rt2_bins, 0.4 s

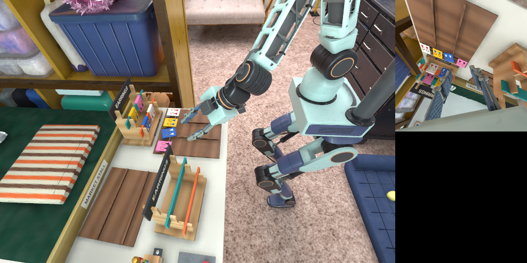R 512 244 139, 63 -7 -77, -42 80 -42, 52. Base. Camera 406 665 642, 12 -63 -77, -99 -10 -7

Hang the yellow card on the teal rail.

0 161 88 117 151 167 97 158 128 128 128
